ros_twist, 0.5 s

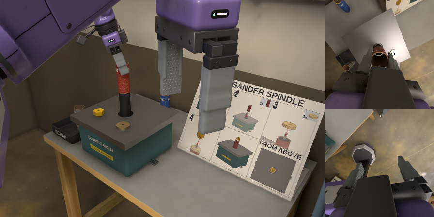R 405 -425 476, 0 0 -100, 0 -100 0, 94. L 483 164 320, 29 -5 -95, -19 -98 0, 41. Base. Camera 254 -694 624, 35 82 -46, 92 -39 1

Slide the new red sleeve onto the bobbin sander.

right_twist: {linear: {x: 0.000, y: 0.000, z: 0.000}, angular: {x: 0.00, y: 0.00, z: 0.00}}
right_gripper: {position: 0.094}
left_twist: {linear: {x: -0.001, y: 0.001, z: -0.014}, angular: {x: 0.00, y: 0.00, z: 0.00}}
left_gripper: {position: 0.038}
cmd_vel: {linear: {x: 0.000, y: 0.000}, angular: {z: 0.000}}
